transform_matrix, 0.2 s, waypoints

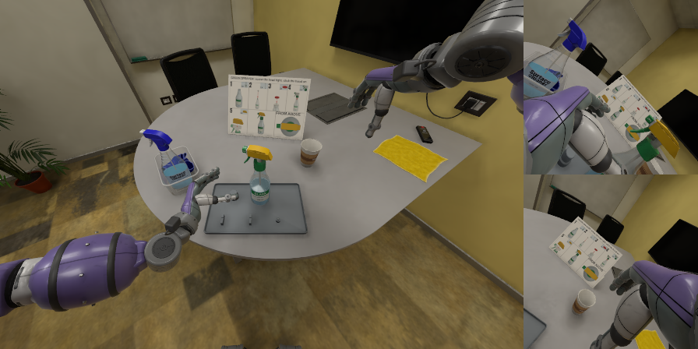R 530 -236 376, 17 1 -98, 98 8 17, 84, tips 15 -3 124, 21 96 126, 4 96 126, -13 97 121. L 479 110 192, 57 -81 -13, -82 -58 -2, 96, tips 16 12 123, 21 -105 124, 3 -106 125, -13 -106 121. Base. Head 0 48. Camera 154 0 590, 67 0 -74, 0 -100 0
right matrix: -0.084 0.981 0.175 0.530 0.996 0.083 0.008 -0.236 -0.007 0.175 -0.985 0.376; gripper: 0.084; thumb: 0.015 -0.003 0.124; index: 0.021 0.096 0.126; middle: 0.004 0.096 0.126; ring: -0.013 0.097 0.121
left matrix: 0.063 -0.817 0.573 0.479 -0.119 -0.577 -0.808 0.110 0.991 -0.017 -0.133 0.192; gripper: 0.096; thumb: 0.016 0.012 0.123; index: 0.021 -0.105 0.124; middle: 0.003 -0.106 0.125; ring: -0.013 -0.106 0.121
base: 0.000 0.000 0.000
head: -0.001 0.837

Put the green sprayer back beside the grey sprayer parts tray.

done
